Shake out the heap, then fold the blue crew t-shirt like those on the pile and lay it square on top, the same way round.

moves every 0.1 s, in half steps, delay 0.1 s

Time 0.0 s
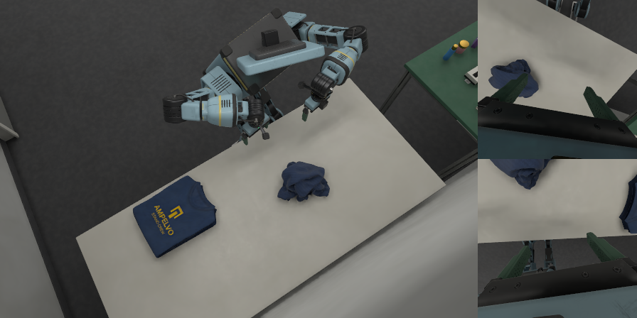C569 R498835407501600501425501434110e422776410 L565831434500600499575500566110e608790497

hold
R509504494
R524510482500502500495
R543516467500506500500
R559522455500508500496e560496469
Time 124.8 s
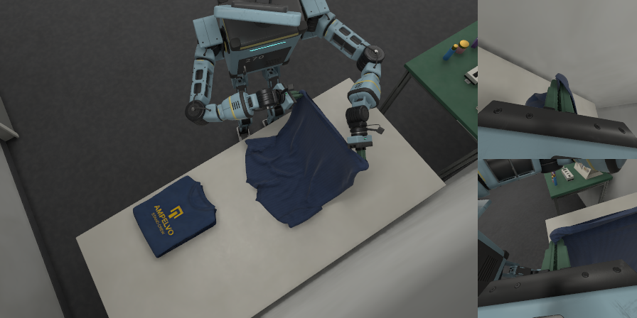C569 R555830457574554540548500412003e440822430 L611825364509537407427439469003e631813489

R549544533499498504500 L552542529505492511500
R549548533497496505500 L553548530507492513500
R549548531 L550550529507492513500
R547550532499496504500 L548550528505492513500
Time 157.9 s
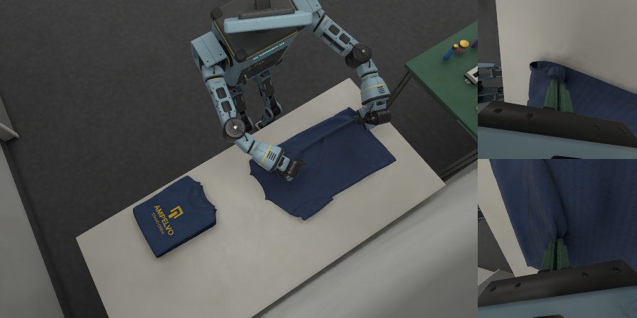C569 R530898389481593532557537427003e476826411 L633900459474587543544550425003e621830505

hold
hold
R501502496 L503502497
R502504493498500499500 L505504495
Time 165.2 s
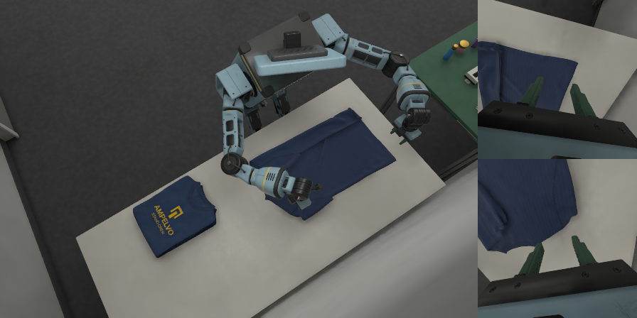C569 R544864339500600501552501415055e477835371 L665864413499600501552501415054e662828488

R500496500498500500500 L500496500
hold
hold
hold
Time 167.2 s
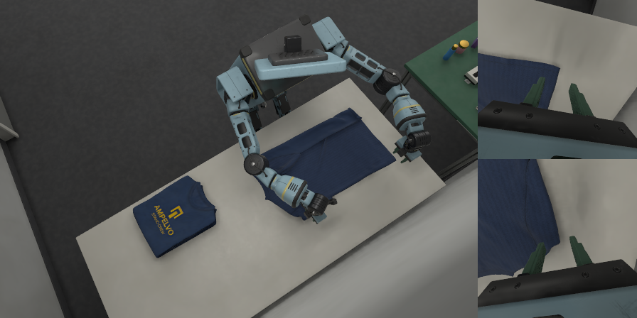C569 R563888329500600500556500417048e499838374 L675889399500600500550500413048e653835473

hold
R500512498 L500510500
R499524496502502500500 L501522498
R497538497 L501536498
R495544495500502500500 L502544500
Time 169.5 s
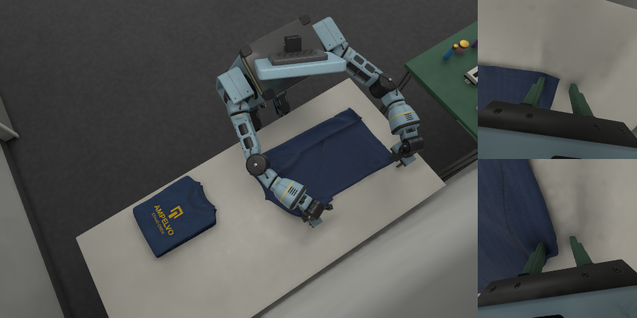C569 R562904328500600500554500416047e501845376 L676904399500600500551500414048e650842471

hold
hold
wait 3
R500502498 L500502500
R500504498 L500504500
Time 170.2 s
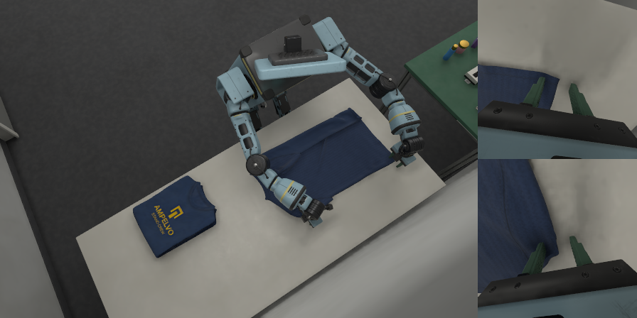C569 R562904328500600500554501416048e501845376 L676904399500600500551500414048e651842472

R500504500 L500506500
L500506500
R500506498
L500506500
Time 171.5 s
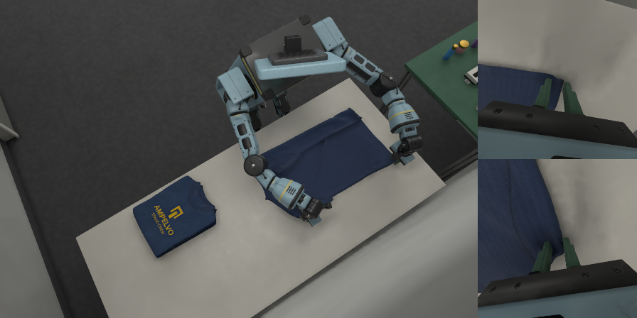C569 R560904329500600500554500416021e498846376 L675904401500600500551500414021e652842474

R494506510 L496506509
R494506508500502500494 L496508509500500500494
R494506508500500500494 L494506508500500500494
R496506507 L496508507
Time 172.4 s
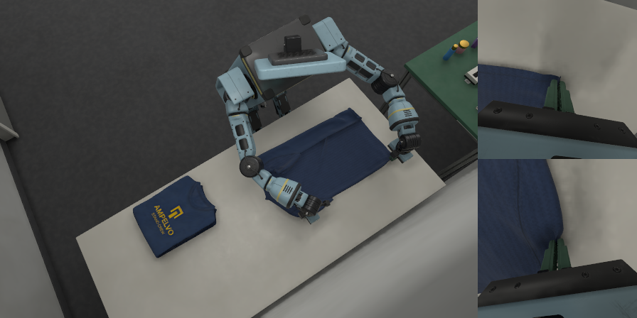C569 R559905332501600500554500416004e494848375 L673904403500600499551499414004e654843478

R495488505 L497492505
R494474508 L496482507
R491462513500502500500 L494474510
R489460515 L493472512
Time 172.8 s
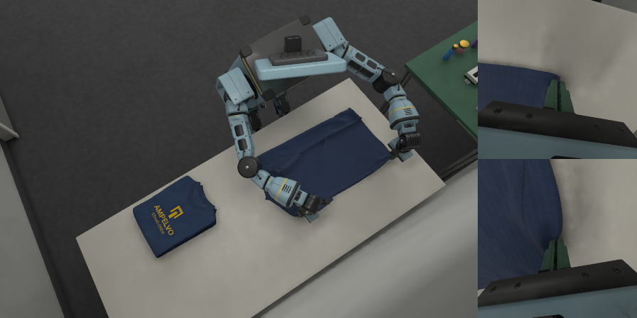C569 R558899334500600500553500415003e491847374 L673901404500600500551500414003e656841480

R488464517 L491474513500502500500
R488468519498500500500 L493476514
R486470520496500499500 L491478514498500499500
R485470524495500497500 L490478519495500497500
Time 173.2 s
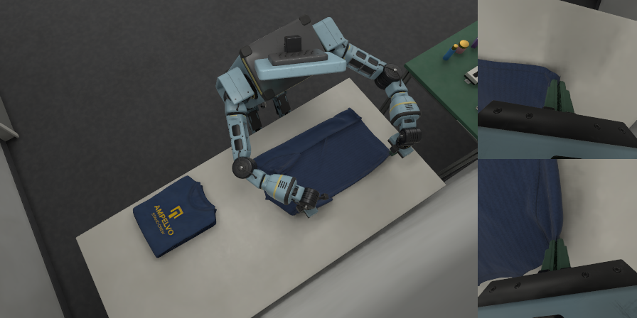C569 R555892338501600498553498415003e484846373 L671895407501600499550498414003e658840485

R484472529495500497500 L489480521493500496500
R482476529495500497500 L487484522493500496500
R482480529495500497500 L487486522495500497500
R483484531493500496500 L487488522493500498500
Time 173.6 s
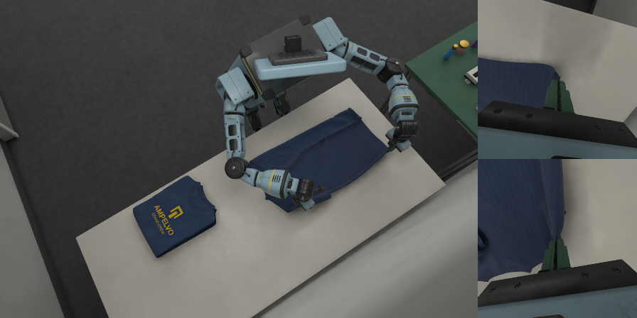C569 R551887344503600494553493415003e476846373 L668891412504600494550492414003e662839493

R483488531493500496500 L487492522491500496500
R481488533493502496500 L485494524491500496500
R479490534493502496500 L484494527493500496500
R479492534493500496500e460498504 L484494527490500494500
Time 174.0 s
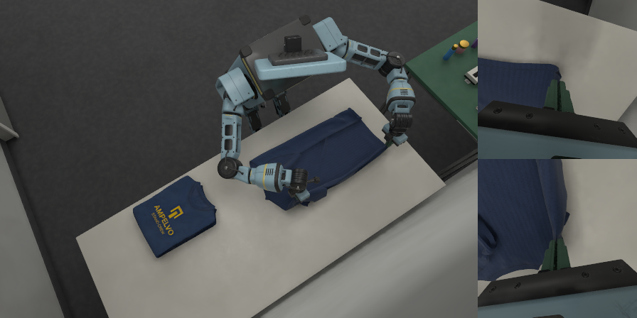C569 R547884351507599487552485416003e468847373 L665890417508599487550485415003e664839502

R479494534493500496500 L484496527490500494500
R479498534493502496500 L484498527490500494500
R481502533493502496500 L485500524490500494500
R481504531492502494500 L485502522490500494500
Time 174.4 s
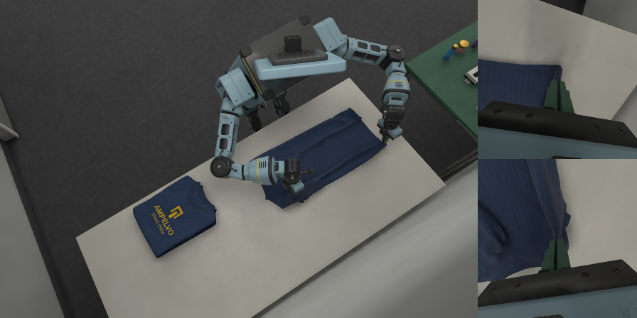C569 R543883358511598481550478416003e460847375 L661889423513597479549476416003e666839511

R481506533492500494500 L485506522490500494500
R481510531493500496500 L485508524490500494500
R481514531493502496500 L487512524490500494500
R482516529493502496500 L490512519491500496500
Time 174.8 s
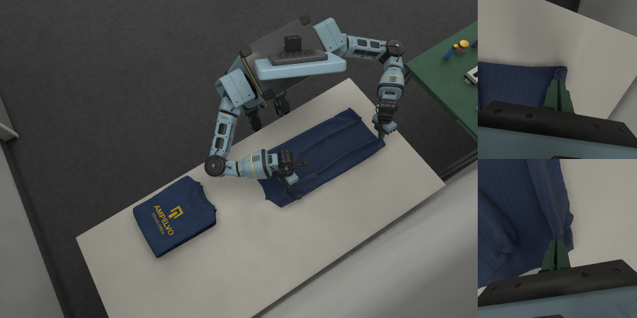C569 R538885365515596475548471417003e453849377 L658891428517594472547467418003e666839519

R485516524493500498500 L490512517493500496500
R490512517495500497500 L493508512493500498500
R493508512 L494508510496500499500
R496504507
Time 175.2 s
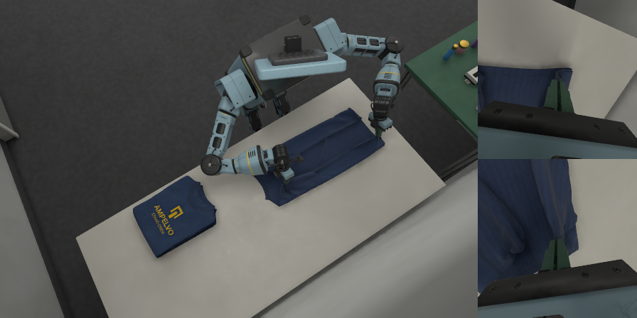C569 R536888369517594471547467418003e449850379 L657893431519592467547462420003e666839524

hold
hold
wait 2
L500500500500500498500
R500502500498500500500 L498502500
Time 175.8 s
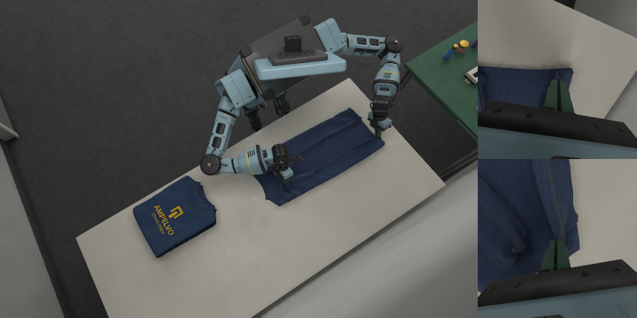C569 R536888370517594472547467418003e449850379 L657893431520592467546462420003e666839524

R497506505498500499500 L497506505498500499500
R493512512495500497500 L496508509495500497500
R488518519493500496500 L491514514495500497500
R487522522493502496500 L490518517493500496500
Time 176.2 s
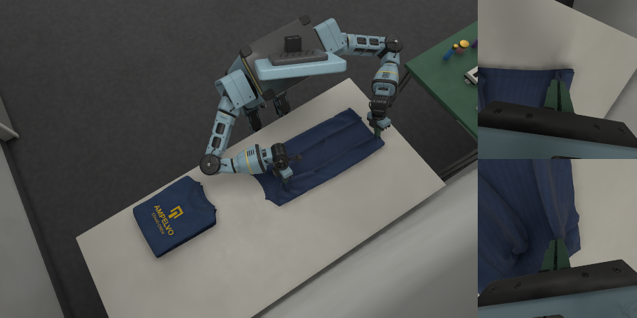C569 R535890372518593469547464419003e447852380 L656894432521591465546459421003e665840526

R485524522493502496500 L489518515491500496500
R487522522492500494500 L491516514493500496500
R489520521493500496500 L491516514493500496500
R490518517495500497500 L493514512493500496500
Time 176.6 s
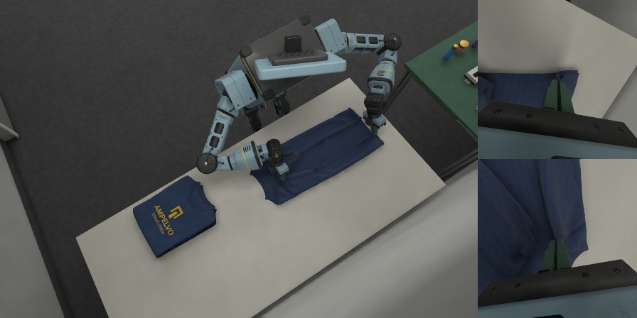C569 R532895376522590463544457421003e442854383 L654898436524588460544453423003e665840531

R491514513497500497500 L496512509
R494510510498500499500 L496506507498500499500
hold
hold
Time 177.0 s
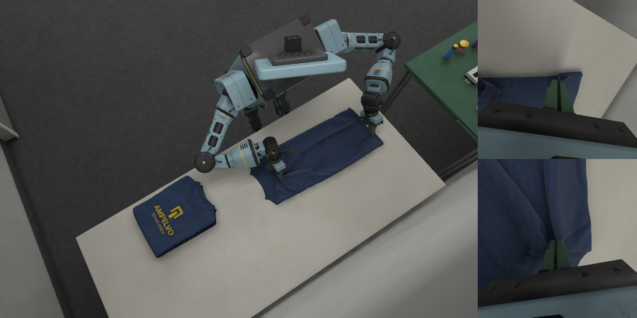C569 R530898379524589461544455422003e441855385 L653900438526586457543450425003e664841533

hold
hold
R499502502 L498502500
R497502503 L497504503
R495504503 L497506505
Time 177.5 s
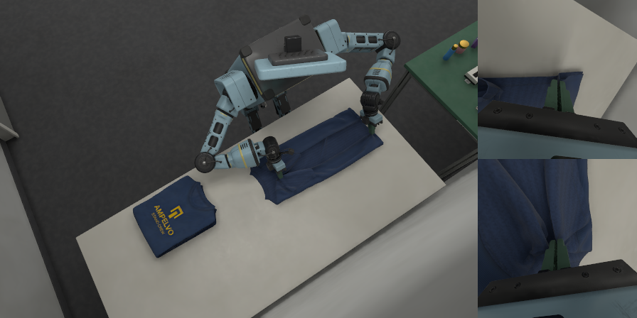C569 R530898379523589461544455422003e441855385 L652901438526587457543450425003e664841533

R497504505 L498506507
R497504505 L497504505
R497502505 L497504505
hold
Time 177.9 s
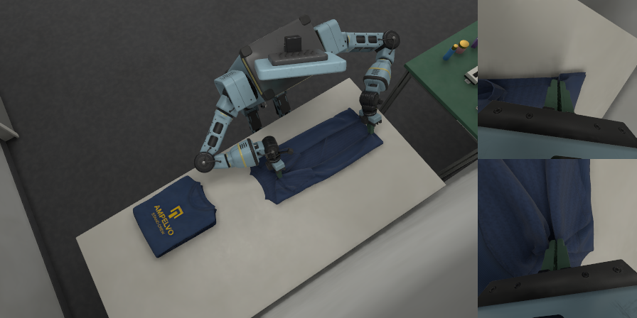C569 R529899380523589461543455422003e440855385 L652902439526586457543450425003e664841534

R500500500500502500500
R500500500
hold
hold
R500498500500500500521 L500498502500500500521
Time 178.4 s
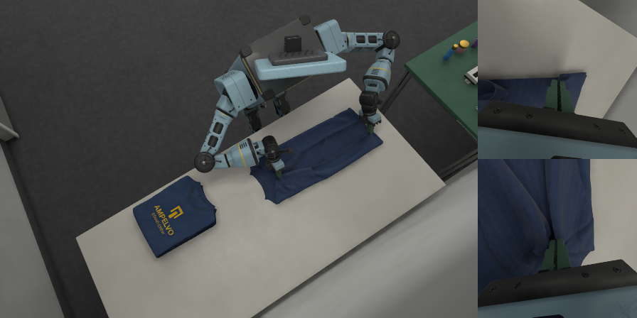C569 R529899380523589461543455422003e440855385 L652902439526586457543450425003e664841534

hold
R500498502 L500498500
hold
R500500500
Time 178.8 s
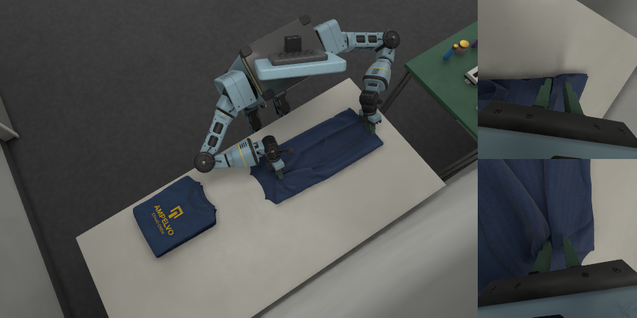C569 R529899380523589461543455422024e440855385 L652901439526586457543450425024e664841534

hold
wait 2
R497492505502498501500 L494492510
R494480510505498503500 L490482517
R494468510509500504500 L486470520e501478514
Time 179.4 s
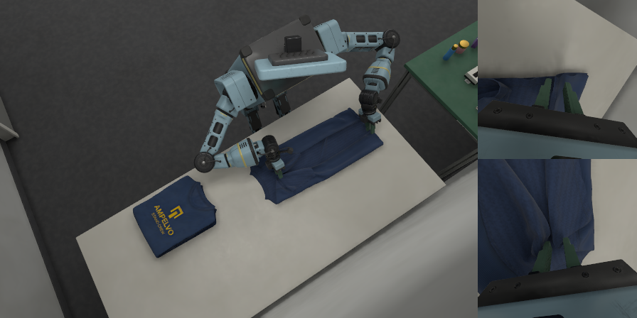C569 R528896381523590463544456421024e440854385 L650900441526586457543450425024e664839536

R494462510512500507500e508476484 L488462519502498501500
R495458503516502508500 L493458514508496506500
R496456499518506508500 L497460505513496511500
R497458495518508508500 L500460500515496511500
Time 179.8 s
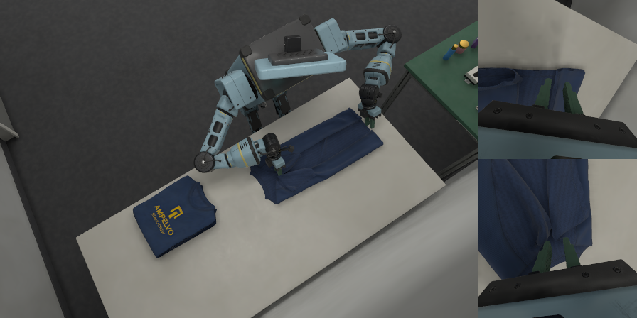C569 R527887382517595473544468416024e443849381 L649891444523590462547456424024e665835536

R496464491516508506500 L498466500515496511500
R497472488512506505500 L498474500513496509500
R498482492509502504500 L501480498508498506500
R499490496 L501490498
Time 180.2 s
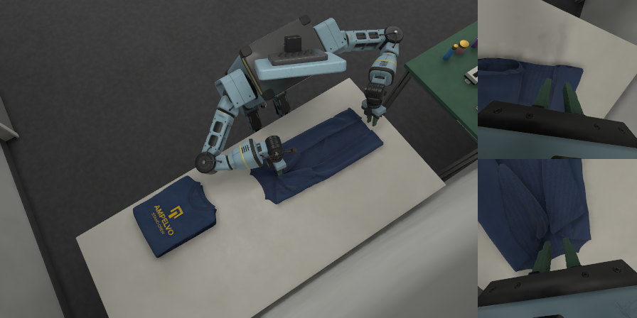C569 R526881380512598482542479412024e445846379 L648885444518594471552466421024e665834533

hold
hold
hold
R498496492502508501500 L501498498502504500500
R494488483502516501500 L501494496504510501503
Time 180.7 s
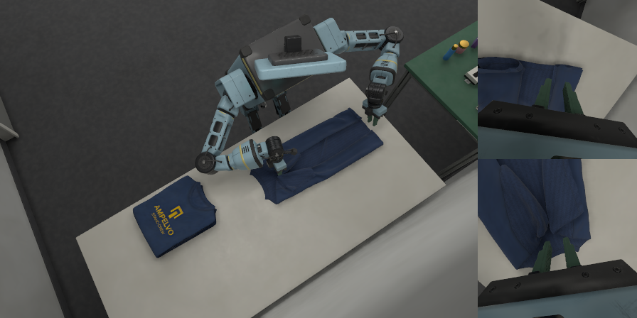C569 R526880380511598482542479411024e445846379 L649884444517594471551466421024e666834532

R490480476504524499500 L502488491509516502500
R485476471506530501500 L503486489511520502500
R482474469508532500500e491472496 L503486489511522502500
R482474469506532501500e491468496 L503486489511522502503
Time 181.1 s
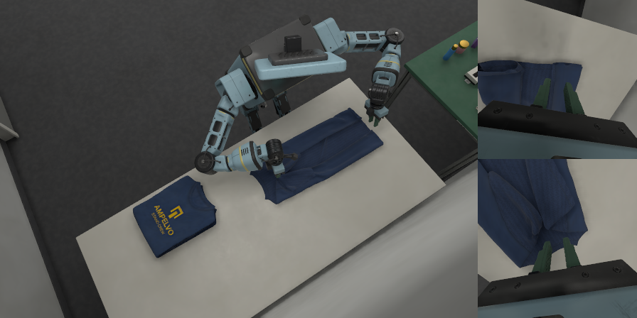C569 R524876375508599485523483404024e444842378 L649882442513596475541472413027e666834528

R482472469506532501500e493476498 L504486491511522502500
R481474472508532500500e494482499 L502486489511524502500
R479474472508532500500e487474499 L502486489511524502500
R479476472506532501500e487468499 L502488489511522502504
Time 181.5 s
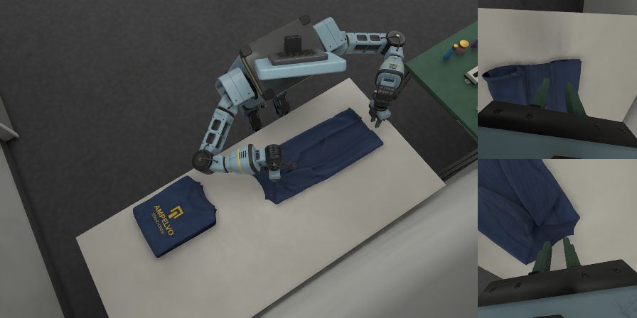C569 R520870368504599489499489401024e442837378 L650879440508598482525480405030e667833523

R479476472506532501500e488476501 L504488491511522503500
R477476475506532501500e490484502 L504488491511522503500
R475478475506532501500e488480503 L504490491511522502500
R475478475506532501500e486474503 L502490491511522502504
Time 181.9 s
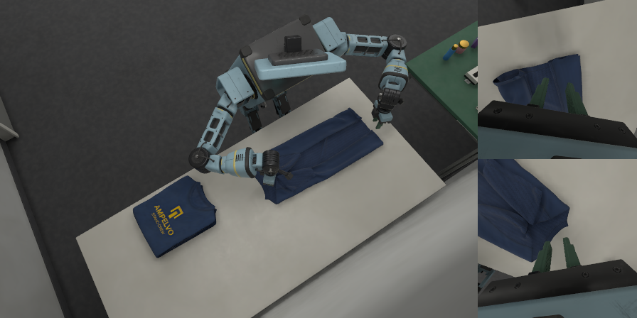C569 R515865362501600493475493403024e439832378 L650876438503599489509489401034e667833517

R473478476506532501500 L502490493511522502500
R474478478506532501500 L504490491511522502500
R474480478506532499500 L504492491511522502500
R473478476504532499500 L502492491509524502503
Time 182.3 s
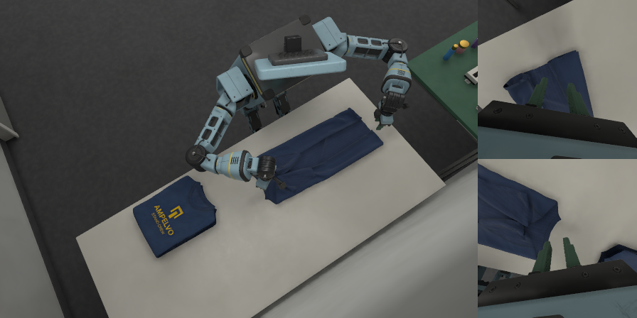C569 R509860357500600498452498412024e437829379 L651874436501600497491497400038e667832511

R472480476502532500500 L504492491504524501500
R472480476498534499500 L503494489500524500500
R470480478495532497500 L504494491500524500500
R468480479495532497500 L504494491500524500500
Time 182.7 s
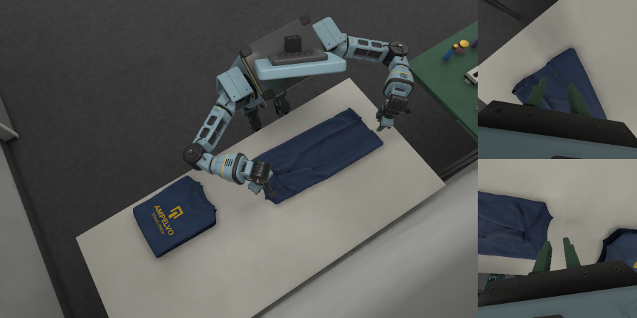C569 R503855352501600498431499427024e433827381 L652872434500600500473500404041e666832508

R466480479496532499500 L503494489500524500500
R466482479496534499500 L503494489500524500503e500490492
R464482480494534499500 L503492489500524500500
R462482480494532499500 L503492489498524500500
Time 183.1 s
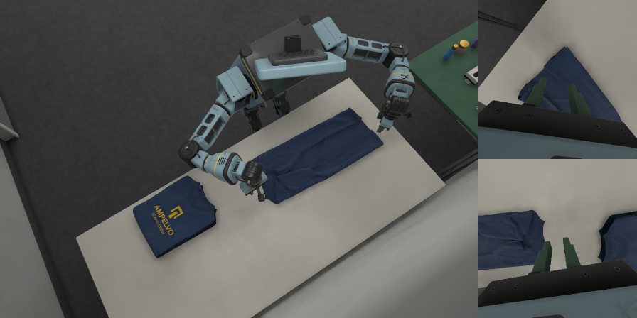C569 R495851347501600494415498447024e429825384 L652871431500600501456500410044e666830506

R463482482495532497500 L502494491498524500500
R461482483495532497500 L502496491500524500500
R459482483495532497500 L502496491500524500500
R459484485496532499500 L504496491500524500503
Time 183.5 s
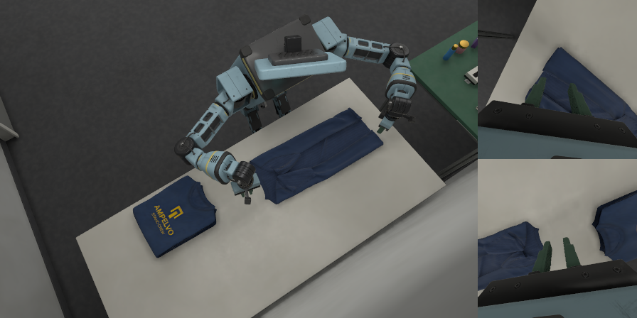C569 R487847343500599490405497469024e425824387 L653870429500600500440500420044e666830504

R457482486496532499500 L504496491500524498500
R457484486495532497500 L504496491500524500500
R455484486495534497500 L502496491500526500500
R454486489496532499500 L502498491500524500500
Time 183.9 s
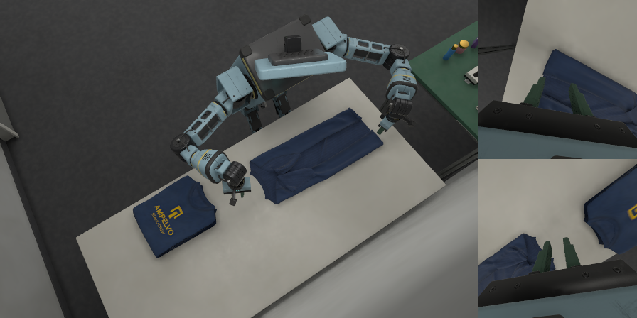C569 R477844340499599486400498494024e421822391 L654869427500600500426500433047e666830502

R458486490496528499500 L502498491500522500500
R463488492496526499500 L502498493500518500503
R472492494496520499500 L503500495500514500500
R481496496498512500500 L501500496500510500500
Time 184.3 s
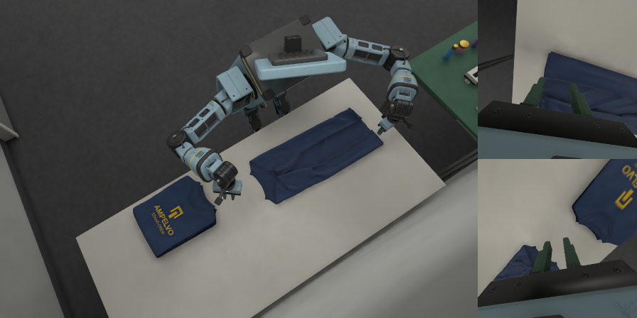C569 R469841338497599483401500515024e417821394 L654868426500600500416500445050e665829500

R491498498500506500500
hold
hold
R500500500
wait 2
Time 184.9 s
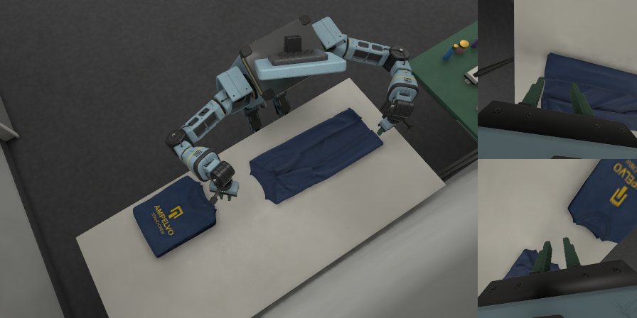C569 R467840337496598483402500519024e417821394 L654868425500600500415500448050e665829500

R517504510500498500500 L499500496
R536508522502494500503 L496502493
R558512535502492500500e513498487 L493504487
R574516544502490501504e520500481 L490504484
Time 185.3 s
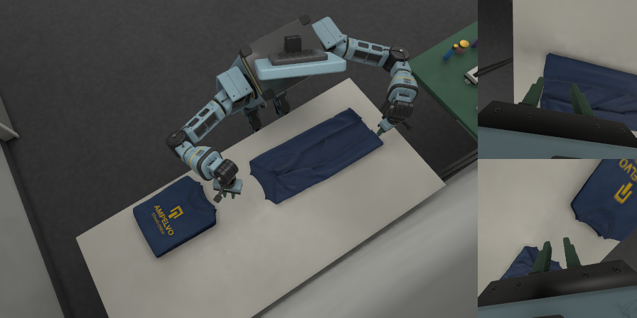C569 R474842342497599484401500516027e419821392 L653869424500600500415500448050e665830498

R580516549504488501500 L489504482
R580518551506488499500 L491504480
R580520549504488499500 L491504480
R578520549504488499504 L489504482
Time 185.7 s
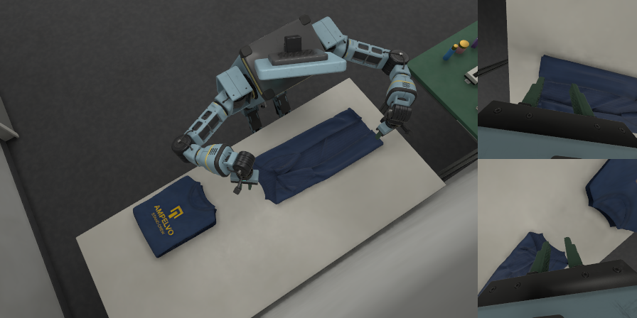C569 R492846353498599486400499507028e426823386 L651869419500600500415500448050e664830494

R578518549504488499500e539494472 L489506482
R578518549504488499500e541484474 L489506482
R578518551504486499500e549484472 L489504480498502500500
R578522551506486499504e553492471 L491506480
